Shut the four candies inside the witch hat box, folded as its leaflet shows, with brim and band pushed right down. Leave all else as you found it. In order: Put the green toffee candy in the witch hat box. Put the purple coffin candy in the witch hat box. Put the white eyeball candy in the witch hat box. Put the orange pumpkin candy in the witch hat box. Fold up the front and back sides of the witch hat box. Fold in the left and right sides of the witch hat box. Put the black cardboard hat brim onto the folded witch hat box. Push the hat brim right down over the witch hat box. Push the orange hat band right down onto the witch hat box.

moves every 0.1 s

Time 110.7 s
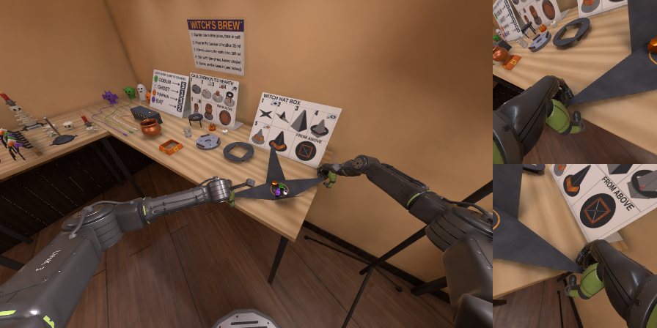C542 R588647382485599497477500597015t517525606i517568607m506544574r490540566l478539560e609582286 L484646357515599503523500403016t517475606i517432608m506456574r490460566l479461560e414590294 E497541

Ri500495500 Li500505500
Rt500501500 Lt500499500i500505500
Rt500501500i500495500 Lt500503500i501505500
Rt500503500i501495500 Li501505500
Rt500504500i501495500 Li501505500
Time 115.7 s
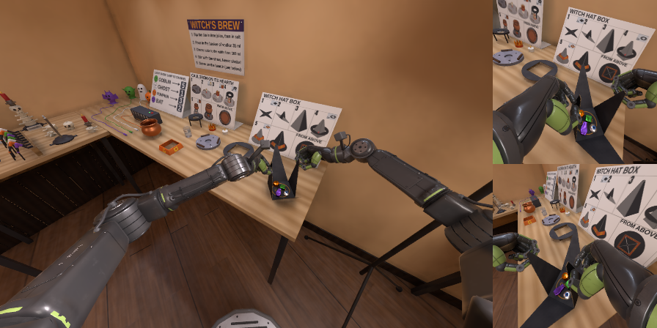C542 R549612372431571485479500598000t518537606i519557608m506543574r490540566l479539560e614578283 L523612367569571514520499402000t518462606i519443608m506457575r491459566l479461560e428591299 E497541

R473503494 L526503504e525498506
R474505494e496500505 L520506503
R476506494 L502510499
R479506495500500499500 L484514495
R482513495500500497500 L476517494
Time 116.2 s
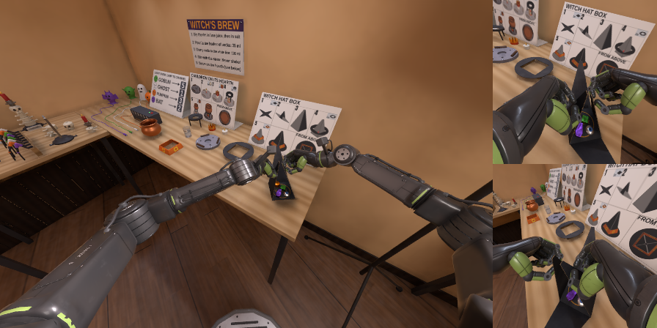C542 R535615369432572485479500598000t518537606i519557608m506543574r490540566l479539560e612579285 L526617367569571514520500402000t518462606i519443608m506457575r491459566l479461560e432592299 E497541

R486519496501500496500 L479517495
R490522497501500496500 L484517496
R493521497501501496500 L487518496
R495519498501501495500 L489519497
R495516498501500495500 L490519497e494506494
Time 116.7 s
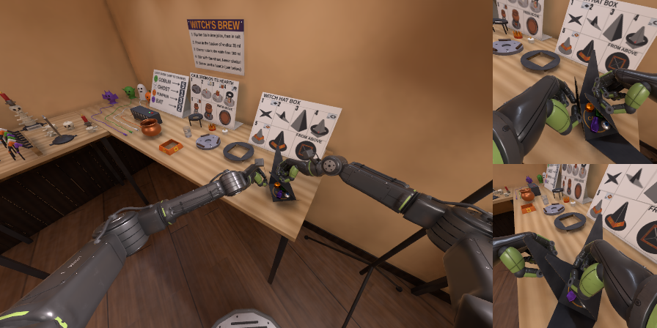C542 R531627368438577487480500598000t518537606i519557608m506543574r490540566l479539560e609582286 L519628366569571514520500402000t518462606i519443608m506457575r491459566l479461560e426598294 E497541

R495514498501500496500 L493517497e497505495
R496513498501500497500 L494514498e499505496
R497511499501500497500 L496512499e500505497
R498509499501500497500 L497510499e500504497
R499507499501500497500 L498508498e501504497
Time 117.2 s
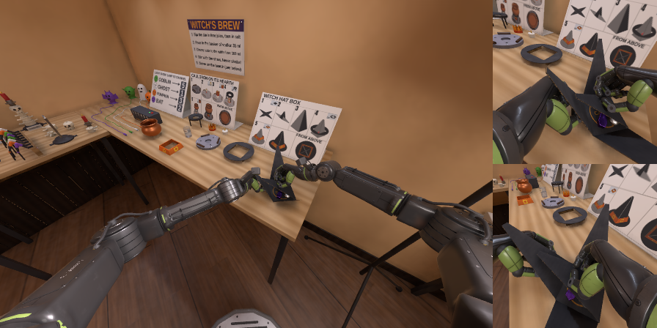C542 R530634368443581488479499598000t518537606i519557607m506543574r490540566l479539560e608583287 L517636366569571514520500402000t518462606i519443608m506457575r491459566l479461560e424601292 E497541

R499506498 L498506498e501503498
R499504498500500498500i499500501 L498504499e501502499
R499504498 Le501500500
hold
hold
Ri499502502
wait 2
Ri499503503
hold
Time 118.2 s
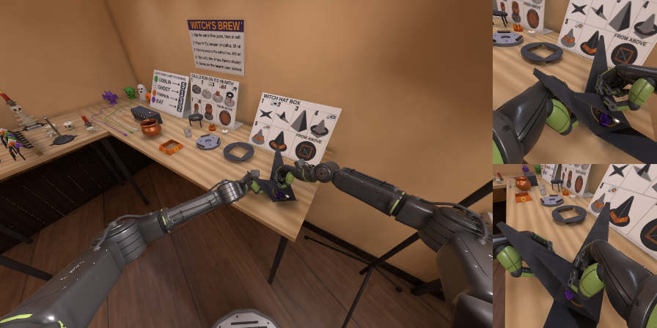C542 R530635369444582489480499598000t518537606i519556607m506543574r490540566l479539560e607584288 L517637366569571514520500402000t518462606i519443608m506457575r491459566l479461560e425602291 E497541

hold
Ri499503503
hold
Ri499504503
hold
hold
hold
hold
hold
hold
Ri498505503
hold
hold
hold
hold
Ri498505504
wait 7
R500502498499500500500
R502501499 L499498499
R501502499499500500500
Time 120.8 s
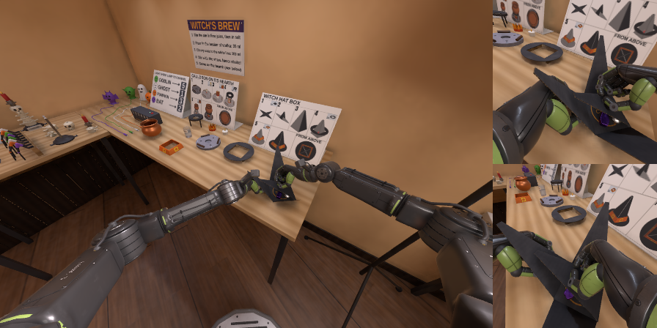C542 R531635369444582489480499598000t518537606i518557609m506543574r490540566l479539560e607584288 L517637366569571514520500402000t518462606i519443608m506457575r491459566l479461560e425602291 E497541

Ri499504502
R499501498i499504501
Ri499503501
L499498499
R502498499499500502500i499502501 L499493499
R506496499499500503500 L499488499
